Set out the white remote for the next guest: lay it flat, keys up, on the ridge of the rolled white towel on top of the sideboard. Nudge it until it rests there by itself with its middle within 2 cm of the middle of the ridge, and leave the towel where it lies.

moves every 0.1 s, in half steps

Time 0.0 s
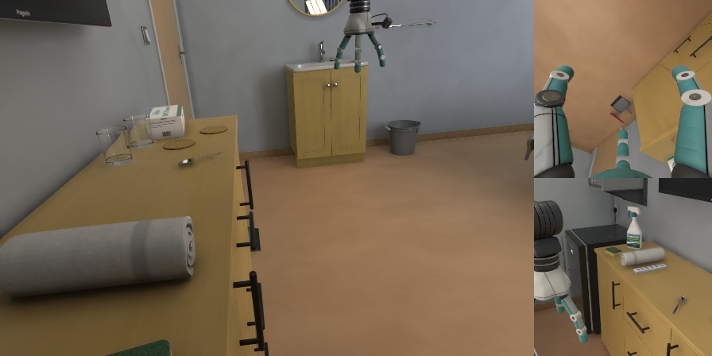C523 R570527533500600500403500475142t500418647i571541647m429541647e581466511

hold
R495500496t500504500i497498500m503498500
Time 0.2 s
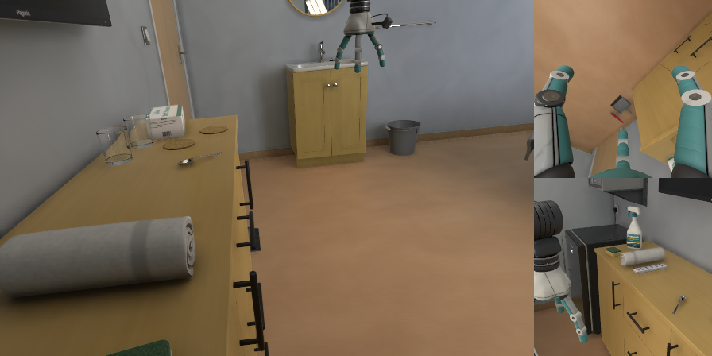C523 R570527533500600500403500475142t500418647i571541647m429541647e581466511

R491500489500498500500t500507500i494497500m506497500
R477500472500492500500t500510500i492495500m508495500
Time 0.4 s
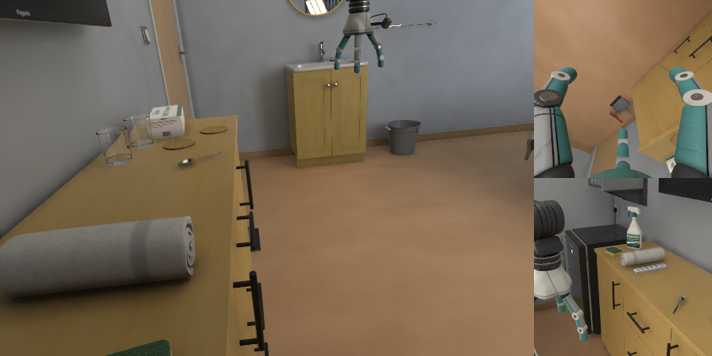C523 R569527532500600500403500474137t500424647i566538647m434538647e581466510

R462500453500488500500t500510500i491495500m509495500
R447500434500484500500t500509500i491495500m509495500
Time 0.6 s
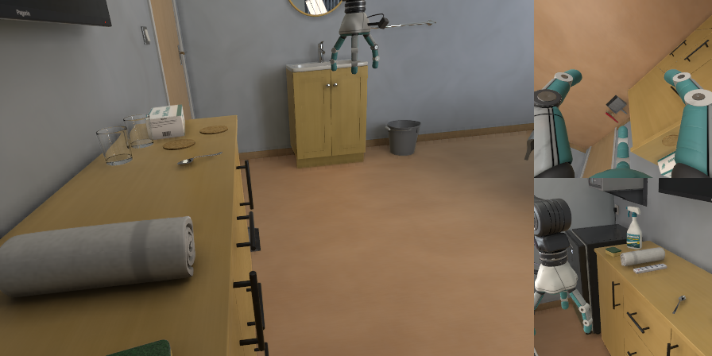C523 R564527526500600500405500469123t500430647i560535647m440535647e577466505

R438500423500480500500t500507500i491495500m509495500
R432500417500478500500t500505500i491495500m509495500
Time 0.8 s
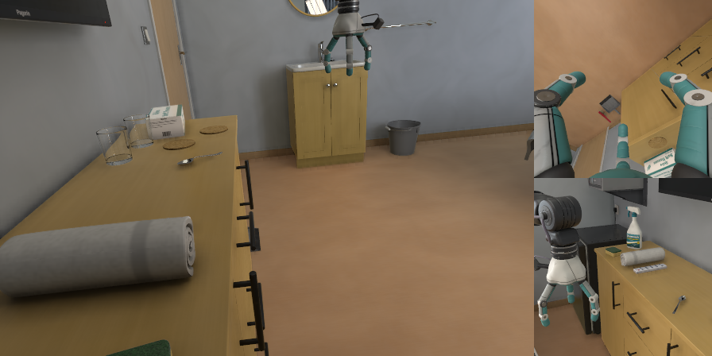C523 R557527517500600500408500462112t500435647i555532647m445532647e572466498

R429500414500478500500t500505500i491495500m509495500
R429500414500478500500t500506500i491495500m509495500
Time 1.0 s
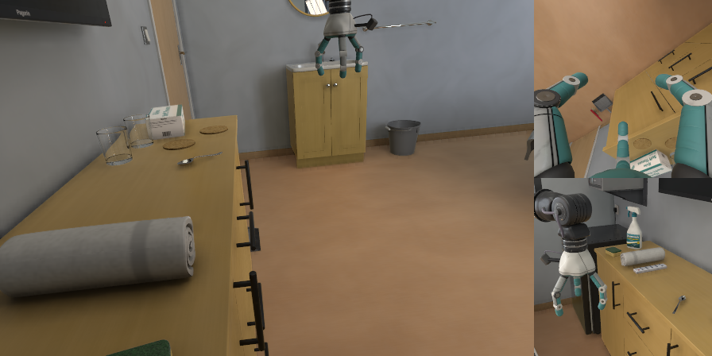C523 R549527508501600500411500454102t500438647i550529647m450529647e565466489

R430500413500478500500t500507500i491495500m509495500
R430500413500478500500t500508500i497498500m504498500
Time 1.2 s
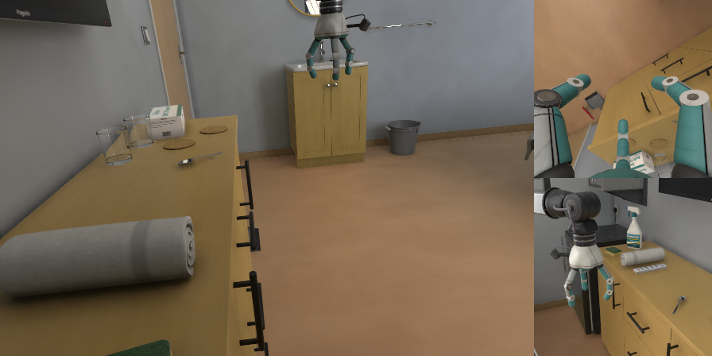C523 R542527498501600500415501447091t500442647i545526647m455526647e559466480

R431500415498478501500t500508500i496498500m504498500
R430500416498478501500t500501500i499499500m501499500
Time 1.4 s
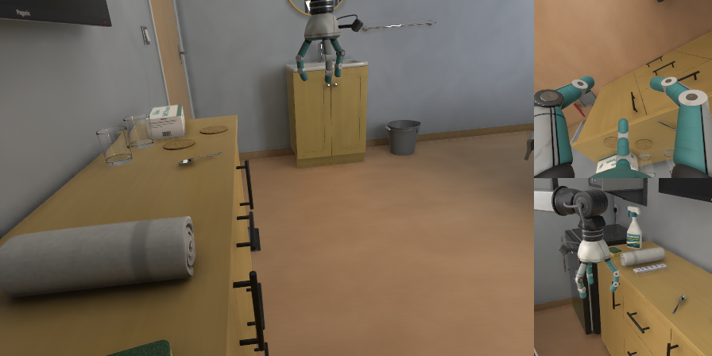C523 R535527489501600500420500440086t500447647i544525647m457525647e553466472

R430500416499478503500t500505500i486492498m514492498
R430500413501480502500t500498500i499499500m501499500
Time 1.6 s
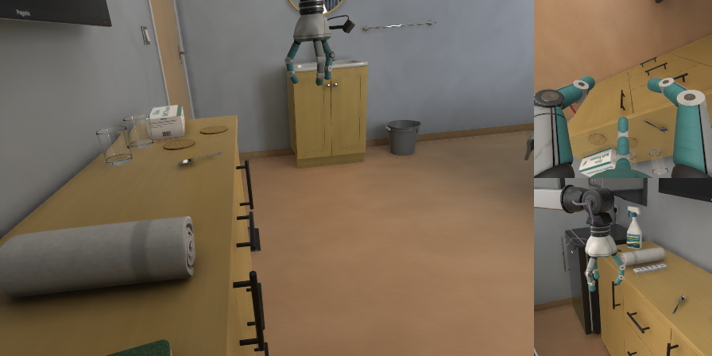C523 R527527480500600500425500434077t500448647i538522646m462522646e546466464

R431500415500480500500t500502500
R431500415500478500500t500502499i502501500m498501500
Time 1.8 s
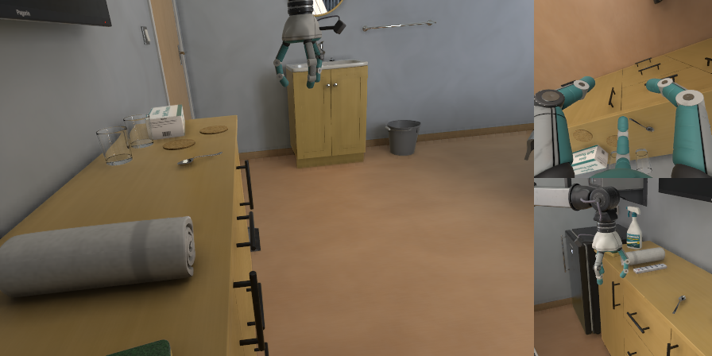C523 R520527470500600501430501428081t500448647i540523647m460523647e540466455

R430500416498478501500t500504500i503502500m497502500
R430500413498478501500t500503500m498501500
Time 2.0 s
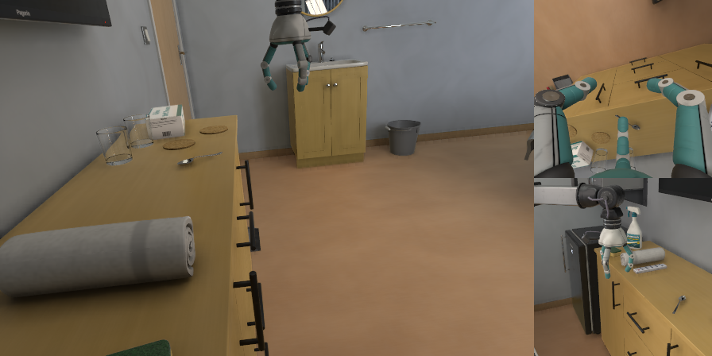C523 R512527461500600500436500423080t500451647i541523647m459523647e534466447

R430500413500478500500i502501500
R431500415500478500500
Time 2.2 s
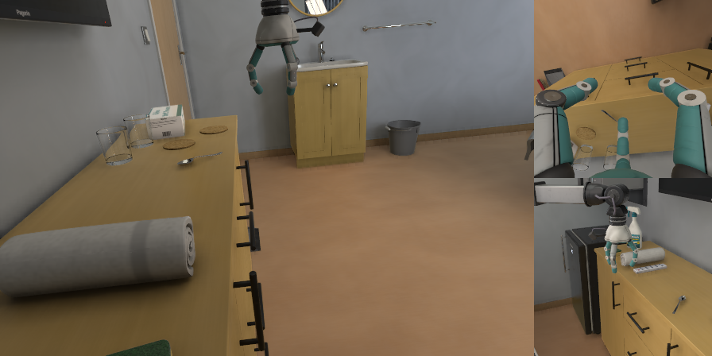C523 R505527451500600501443501418081t500451647i542524647m458524647e527466439

R430500416498478501500
R430500416498478501500
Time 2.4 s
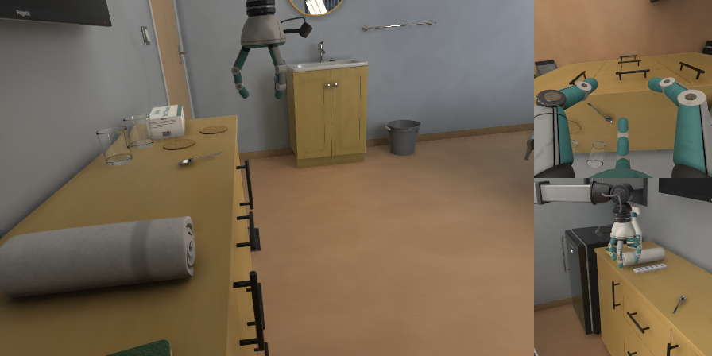C523 R497527442500600500450500413081t500451647i542524647m458524647e521466431

R430500413500478500500
R430500413500478500500
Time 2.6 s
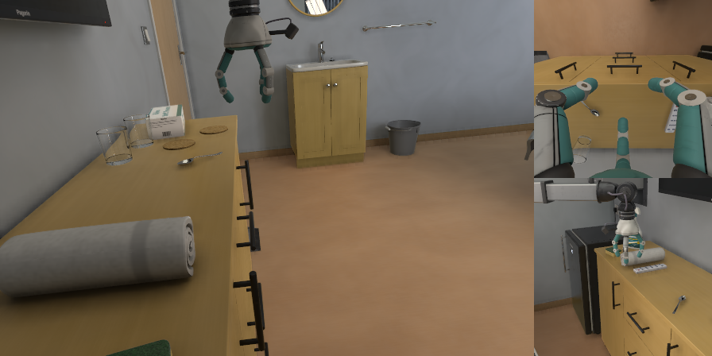C523 R490527433500600501458501409081t500451647i542524647m458524647e514466423

R430500416498480501500
R430500416498480501500
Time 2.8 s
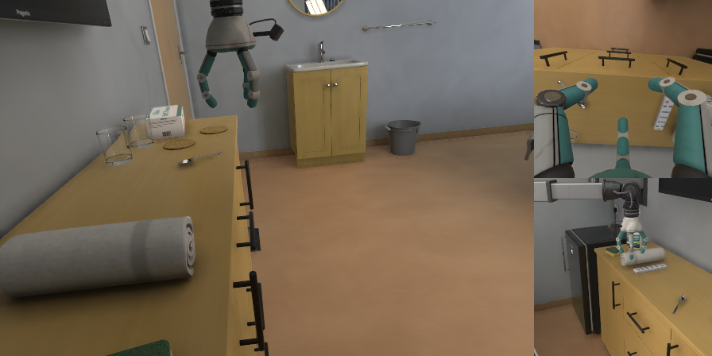C523 R482527424500600500464500407081t500451647i542524647m458524647e507466415

R431500415500478500500
R430500413500478500500
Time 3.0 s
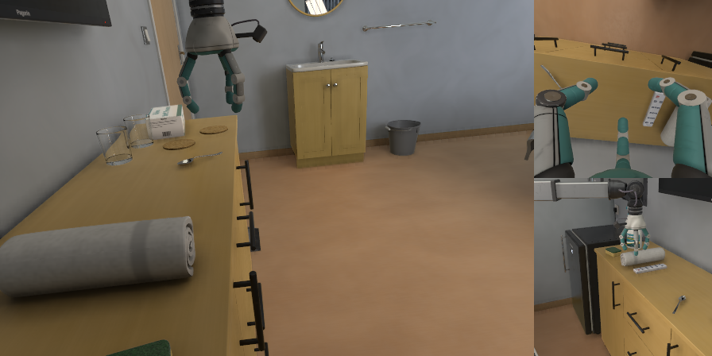C523 R475527414500600501472501404081t500451647i542524647m458524647e500466407

R431500415498478501500
R430500416498478501500
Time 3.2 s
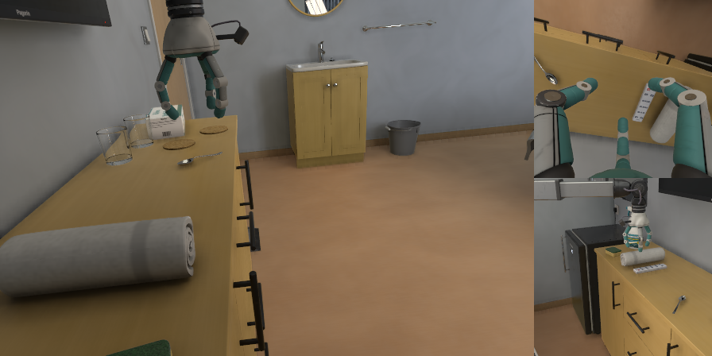C523 R467527405500600500480500402081t500451647i542524647m458524647e493466399

R430500416500478500500
R430500413500478500500
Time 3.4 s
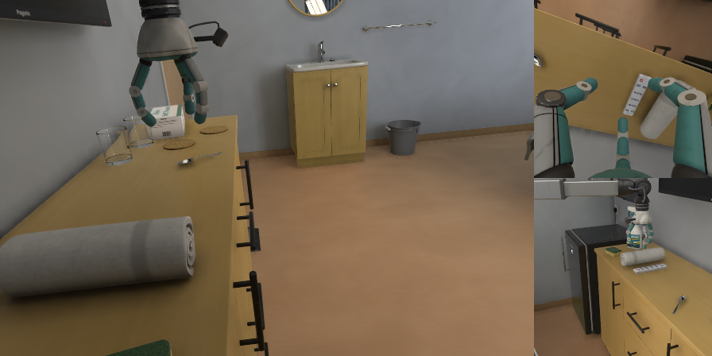C523 R459527395501600500489500401081t500451647i542524647m458524647e486466392

R431500415498478501500
R434500420498480501500
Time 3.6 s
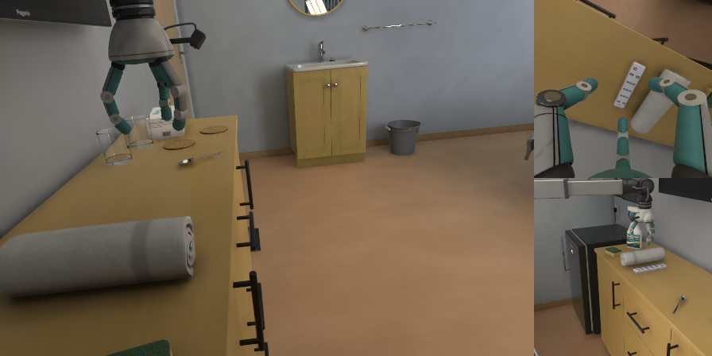C523 R452527386500600500497500400081t500451647i542524647m458524647e479466384

R441500428500482500500
R453500441500486500500
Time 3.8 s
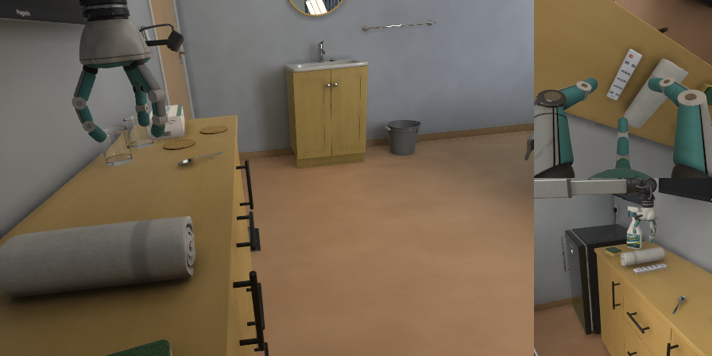C523 R446528379501600500503500400081t500451647i542524647m458524647e472466377

R465500458499490503500
R478500473499494503500
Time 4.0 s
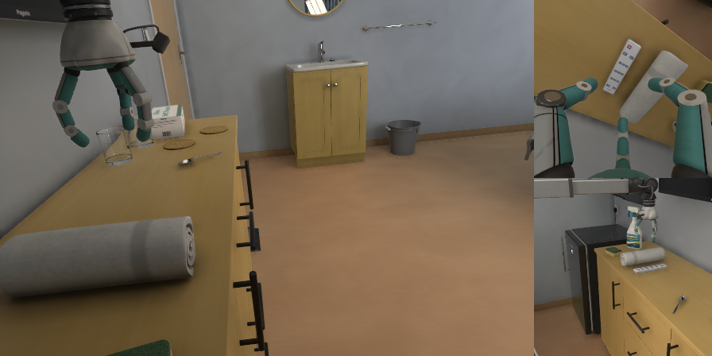C523 R443528375500600500506500400081t500451647i542524647m458524647e468466372

R490500487500496500500
R497500495
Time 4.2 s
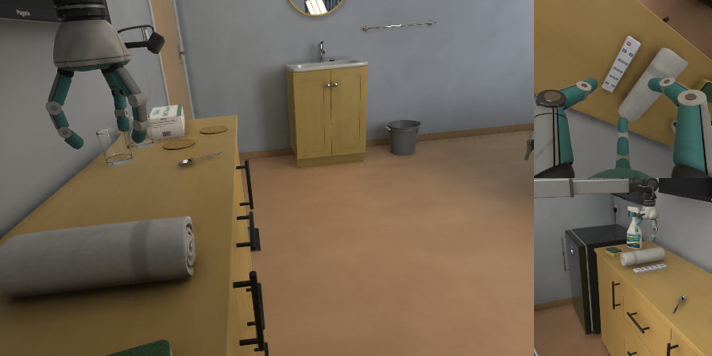C523 R442527374500600500508500400081t500451647i542524647m458524647e467466371

hold
hold
hold
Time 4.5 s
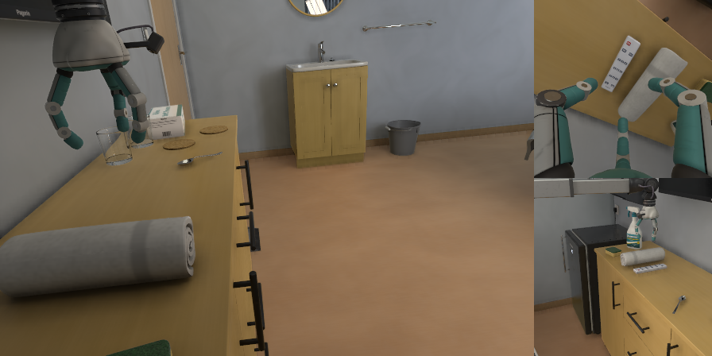C523 R442527373500600500508500400081t500451647i542524647m458524647e467466371

R501504502
R501514502e501514502
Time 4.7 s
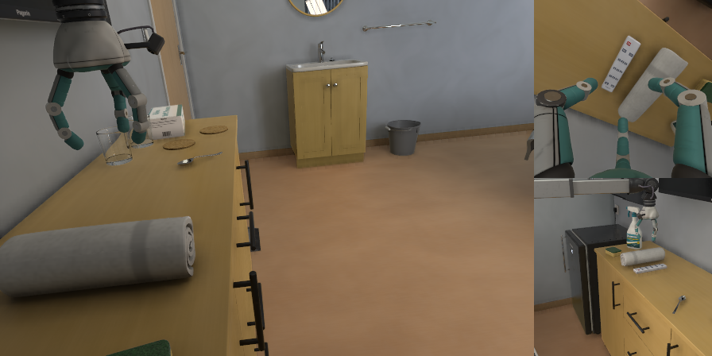C523 R442528374500600500508500400081t500451647i542524647m458524647e467466371

R500528500e500528500
R500540500e500538500
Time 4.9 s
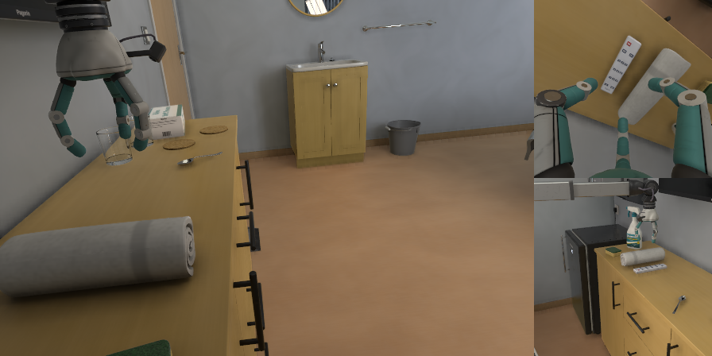C523 R442532374500600500508500400081t500451647i542524647m458524647e467469371

R500552500e500544500
R500558500e500546500
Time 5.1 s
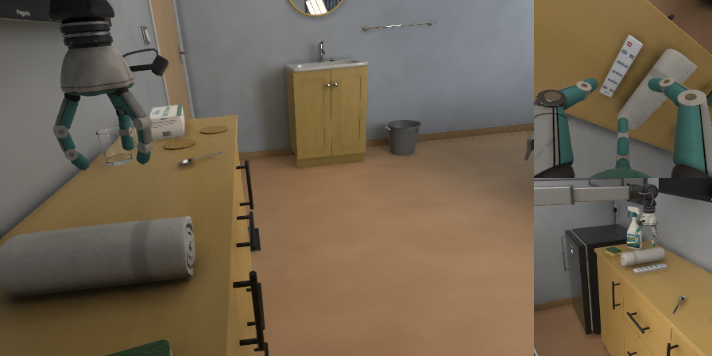C523 R442537374500600500508500400081t500451647i542524647m458524647e467474371

R500558500e500544500
R500558500e500544500
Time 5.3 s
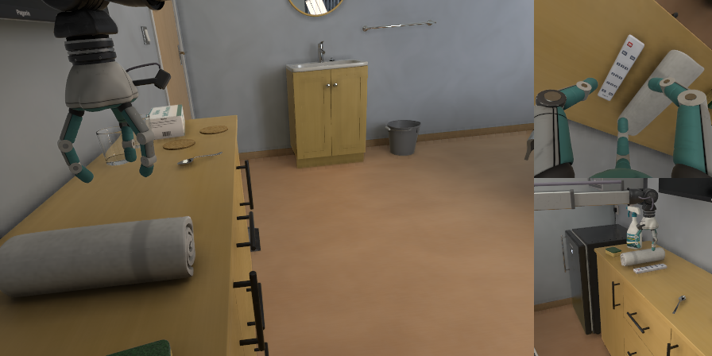C523 R442542374500600500508500400081t500451647i542524647m458524647e467479371

R500556500e500544500
R500556500e500544500
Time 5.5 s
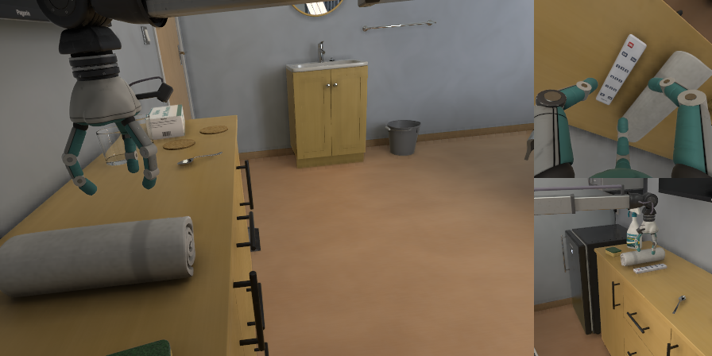C523 R442547374500600500508500400081t500451647i542524647m458524647e467484371

R500558500e500544500
R500558500e500544500
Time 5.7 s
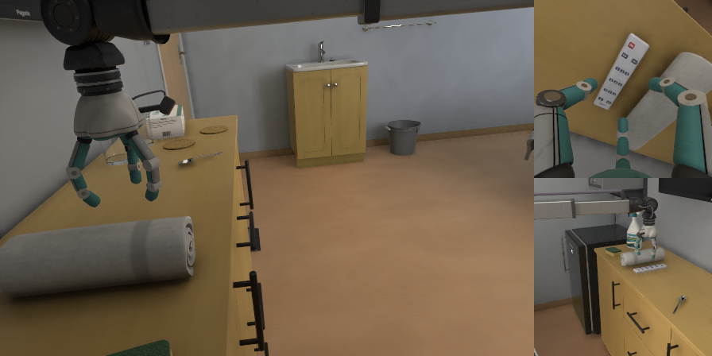C523 R442552374500600500508500400081t500451647i542524647m458524647e467489371

R500556500e500544500
R500554500e500544500
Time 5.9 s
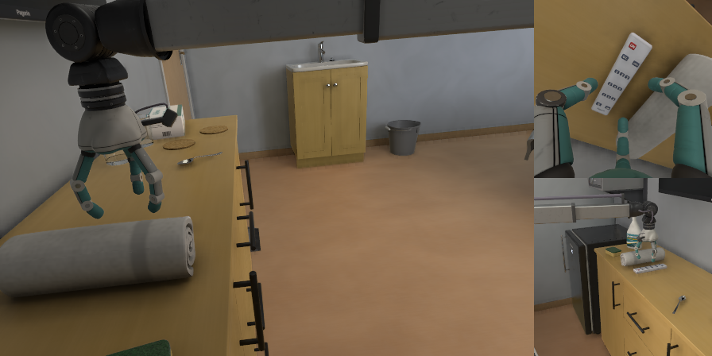C523 R442557374500600500508500400081t500451647i542524647m458524647e467494371

R500544500e500544500
R502528499e501530502
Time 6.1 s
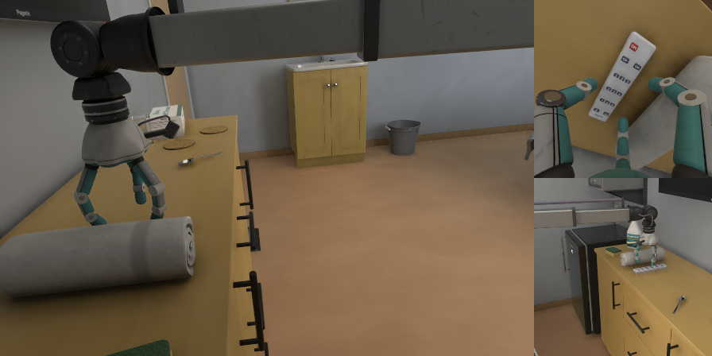C523 R442561374500600500508500400081t500451647i542524647m458524647e467499371

hold
hold
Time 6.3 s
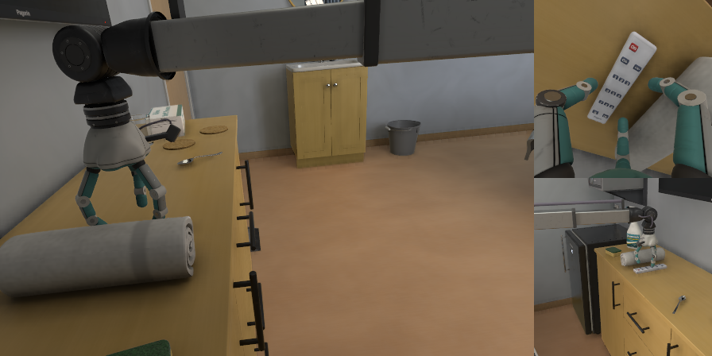C523 R442562373500600500508500400081t500451647i542524647m458524647e467500371

R500498500
hold
hold
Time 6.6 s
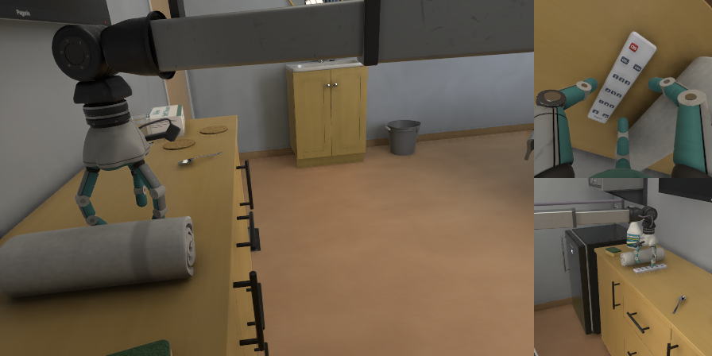C523 R442562373500600500508500400081t500451647i542524647m458524647e467500371

R496500500
R491500500
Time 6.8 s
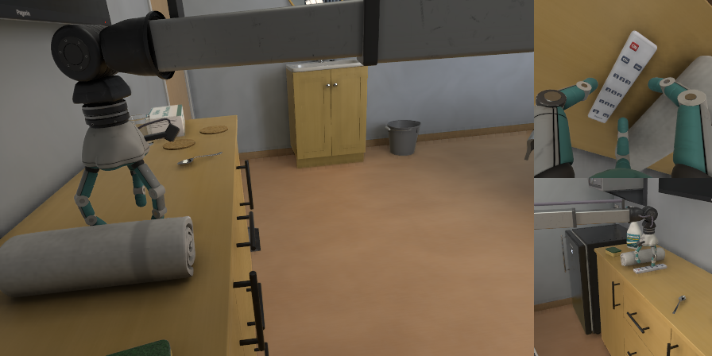C523 R441562373500600500508500400081t500451647i542524647m458524647e467500371

R490500499
R493500499
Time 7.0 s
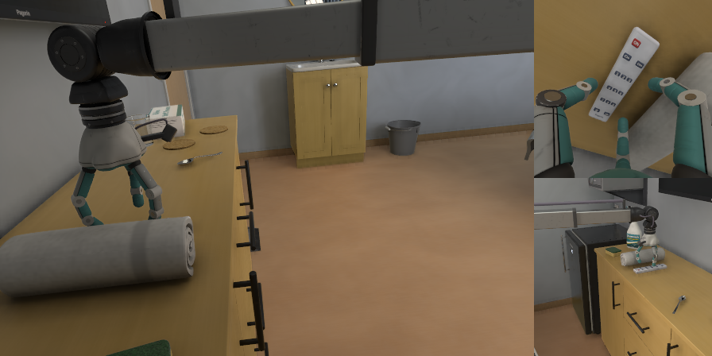C523 R440562373500600500508500400081t500451647i542524647m458524647e466500371

hold
hold
hold
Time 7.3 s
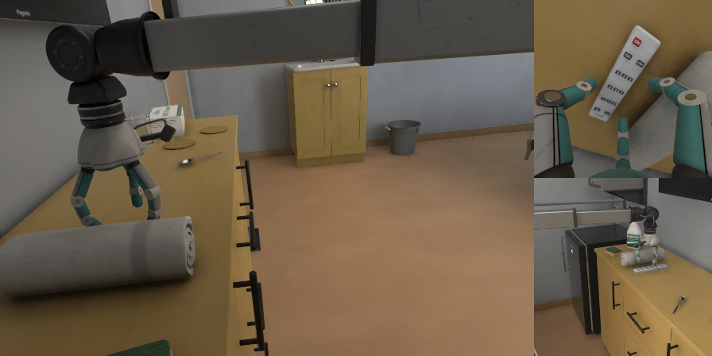C523 R440562373500600500508500400081t500451647i542524647m458524647e465500371

R500504500
R500518500e500518500
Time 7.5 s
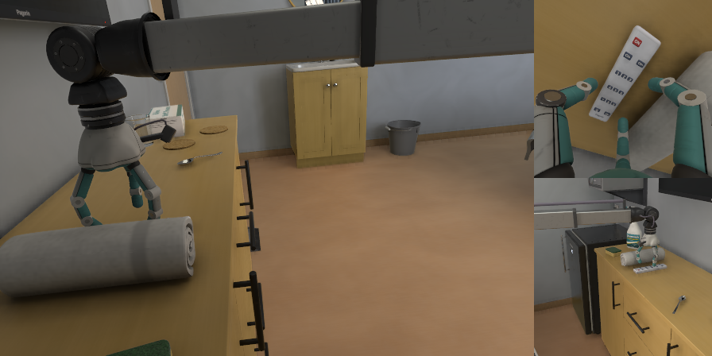C523 R440562373500600500508500400081t500451647i542524647m458524647e465500371

R500532500e500532500
R500538500e500538500
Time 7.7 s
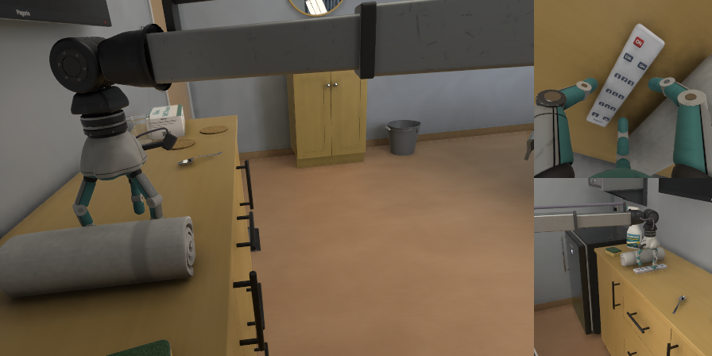C523 R440566373500600500508500400081t500451647i542524647m458524647e465504371

R500530500e500530500
hold
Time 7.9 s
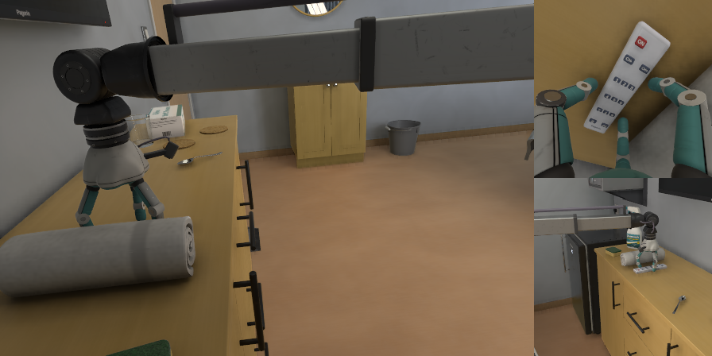C523 R440569373500600500508500400081t500451647i542524647m458524647e465507371

R502502499
hold
